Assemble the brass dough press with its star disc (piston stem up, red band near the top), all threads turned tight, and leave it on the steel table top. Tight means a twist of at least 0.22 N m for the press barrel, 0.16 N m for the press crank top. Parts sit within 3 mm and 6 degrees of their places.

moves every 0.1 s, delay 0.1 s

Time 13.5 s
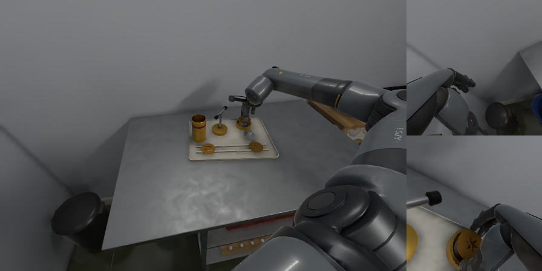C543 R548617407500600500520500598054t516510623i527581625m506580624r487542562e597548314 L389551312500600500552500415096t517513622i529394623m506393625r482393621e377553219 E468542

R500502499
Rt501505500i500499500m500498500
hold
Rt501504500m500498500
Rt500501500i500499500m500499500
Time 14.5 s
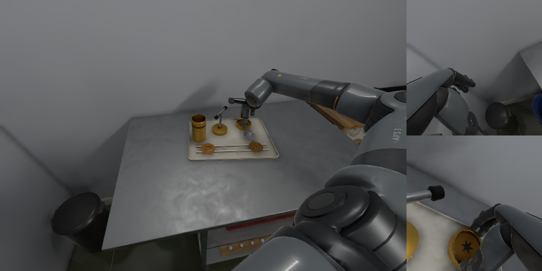C542 R548618407500600500519500598056t516509624i527582625m506581624r487542562e597549314 L389551313500600500552500415096t517513622i529394623m506393625r482393621e377553219 E468542

Rt500495500i501506500m500511501r500499503
Rt501497500m500511501r500499504
Rm500505500
Rm500499500r500500502
R500496500
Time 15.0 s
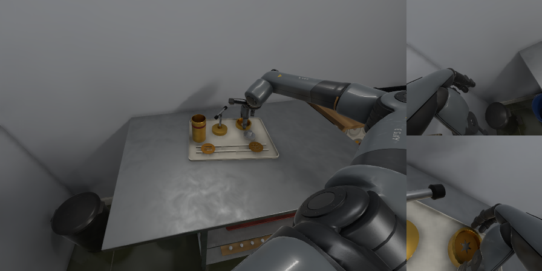C543 R548618407500600500519500598071t517503624i527589625m506593625r487541565e597549314 L389551312500600500552500415096t517513622i529394623m506393625r482393621e377553219 E468542

R500491499500501500500r500500501
R501487494500506500500t500506500i500495500m500496500
R502484485500515500500t500512500i499490500m500490500
R504483474500524500500t500512500i499489500m500488500
R505485465500533500500t500511500i499489500m500488500
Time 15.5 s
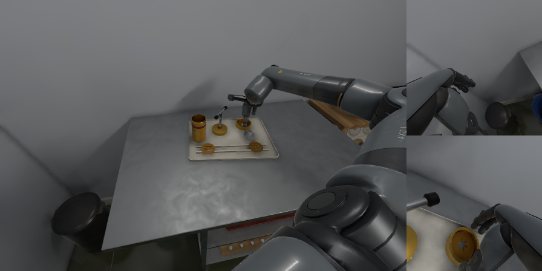C543 R549614404500600500529500596061t517508624i527585625m506587625r487541566e597546312 L389551312500600500552500415096t517513622i529394623m506393625r482393621e377553219 E468542

R505489463500535500500t500501500i500497500m500496500
R504493467500532500500t500502500i500498500m500499500r500500499
R503500477499523499500t500499500i500497500m500498500r500500501
R502507488499512499500t500504500i500495500m500495500
R500509495499505500500t500504500m500495500r500500501
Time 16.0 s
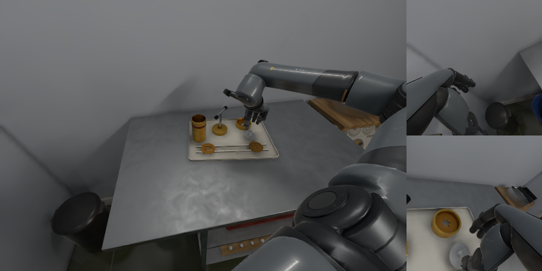C542 R552609388500600501575499566044t517516624i526576625m506577625r487541566e598542312 L389551313500600500552500415096t517513622i529394623m506393625r482393621e377553219 E468542

Rt500505500
Rt500502500i500498500r500500499
Rt500503499i500497499m500498499r500500497
Rt500501500i500499500m500499500r500499500
R500502500t500501500i500501500r500500501
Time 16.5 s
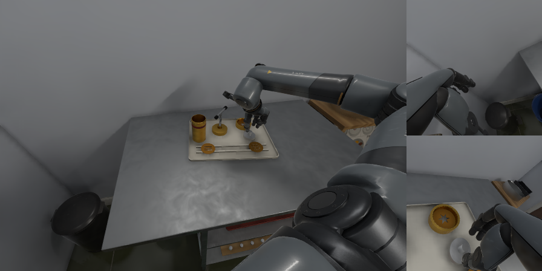C542 R552611386500600500578500563034t517521624i526571625m506572625r487541566e597543312 L389551313500600500552500415096t517513622i529394623m506393625r482393621e377553219 E468542

R500506500m500501500
R501511500
R501514500
R500514500t500505500i499494500m500495500
R500512500m500496500
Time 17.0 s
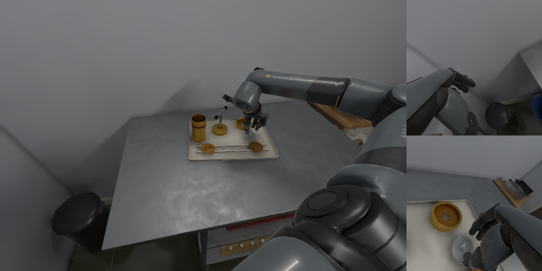C542 R552615386500600500578500563034t517522624i526572625m506572624r487540567e597545313 L389551312500600500552500415096t517513622i529394623m506393625r482393621e377553219 E468542

R500507500t500505500m500495500
R500503499t500504500i499494500m500495500
Rt500504500i499494500
Ri499494500m500495500
Rt500504500i499494500m500495500
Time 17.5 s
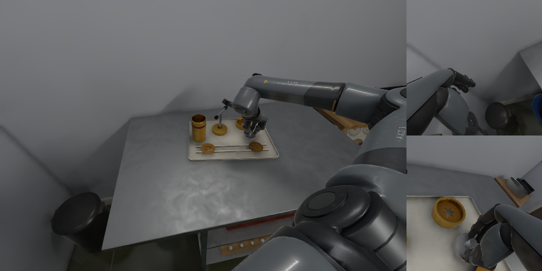C542 R552619386500600500578500563019t517528624i525563625m506565624r487540567e597547313 L389551312500600500552500415096t517513622i529394623m506393625r482393621e377553219 E468542

Rt500504500i499494500m500495500
Rt500504500i500498499m500495500
Rt500499500i500499499m500495500
R500500500m500495500
Rm500495500
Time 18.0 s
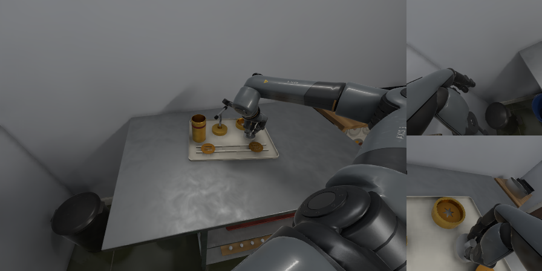C542 R552619386500600500578500563011t517531624i525559625m506557625r487540567e597547313 L389551312500600500552500415096t517513622i529394623m506393625r482393621e377553219 E468542

Rt500503500m500499500
Rt500507499i500497499m500500499r500500499
Rt501511497i500495498m500498498r500500497
R500497500t501510497i500494498
R500492500t501510497i499493498m500496498r500500497
